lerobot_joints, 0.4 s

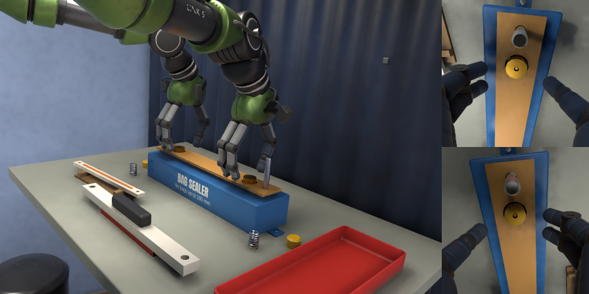R joints -15 11 70 -14 -45 -158, 570 -107 97, -5 0 -100, -100 1 5, 62, tips 0 -40 145, 12 39 147, -12 38 147. L joints -17 12 69 -14 -45 -157, 570 95 97, -5 1 -100, 100 -1 -5, 61, tips 0 40 146, 12 -39 147, -12 -39 147. Torso joints 835. Base. Camera 83 -554 313, 66 71 -26, 74 -67 7
{"right_j1.pos": -15.1, "right_j2.pos": 11.0, "right_j3.pos": 69.9, "right_j4.pos": -13.6, "right_j5.pos": -45.2, "right_j6.pos": -157.9, "right_grip.pos": 49, "right_thumb_x.pos": 0.0, "right_thumb_y.pos": -40.2, "right_thumb_z.pos": 145.4, "right_index_x.pos": 11.5, "right_index_y.pos": 38.6, "right_index_z.pos": 146.7, "right_middle_x.pos": -11.5, "right_middle_y.pos": 38.2, "right_middle_z.pos": 147.1, "left_j1.pos": -16.5, "left_j2.pos": 11.8, "left_j3.pos": 68.9, "left_j4.pos": -14.1, "left_j5.pos": -45.3, "left_j6.pos": -157.3, "left_grip.pos": 49, "left_thumb_x.pos": 0.0, "left_thumb_y.pos": 40.1, "left_thumb_z.pos": 145.7, "left_index_x.pos": 11.5, "left_index_y.pos": -38.5, "left_index_z.pos": 146.6, "left_middle_x.pos": -11.5, "left_middle_y.pos": -38.5, "left_middle_z.pos": 146.8, "t1.pos": 835.3, "forward.pos": 0.0, "left.pos": 0.0, "turn_left.pos": 0.0}

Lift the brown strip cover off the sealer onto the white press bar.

{"right_j1.pos": -15.1, "right_j2.pos": 12.0, "right_j3.pos": 64.9, "right_j4.pos": -14.5, "right_j5.pos": -41.0, "right_j6.pos": -156.5, "right_grip.pos": 36, "right_thumb_x.pos": 0.0, "right_thumb_y.pos": -31.2, "right_thumb_z.pos": 145.4, "right_index_x.pos": 11.5, "right_index_y.pos": 30.0, "right_index_z.pos": 146.8, "right_middle_x.pos": -11.5, "right_middle_y.pos": 27.9, "right_middle_z.pos": 146.2, "left_j1.pos": -16.4, "left_j2.pos": 12.8, "left_j3.pos": 63.8, "left_j4.pos": -14.8, "left_j5.pos": -40.9, "left_j6.pos": -155.9, "left_grip.pos": 36, "left_thumb_x.pos": 0.0, "left_thumb_y.pos": 31.0, "left_thumb_z.pos": 145.8, "left_index_x.pos": 11.5, "left_index_y.pos": -29.9, "left_index_z.pos": 146.7, "left_middle_x.pos": -11.5, "left_middle_y.pos": -29.9, "left_middle_z.pos": 146.9, "t1.pos": 835.3, "forward.pos": 0.0, "left.pos": 0.0, "turn_left.pos": 0.0}
